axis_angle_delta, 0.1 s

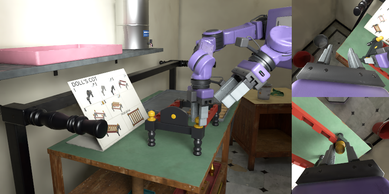R 527 63 895, 0 0 -100, -22 97 0, 37. L 542 259 1027, 70 -10 -71, -14 -99 0, 50. Base. Camera 877 875 1204, -18 -95 -25, -98 19 -1

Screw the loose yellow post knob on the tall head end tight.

right position: 0.0 0.0 0.0; rotation: 0.00 0.00 1.00 2.9
left position: 0.0 0.0 0.0
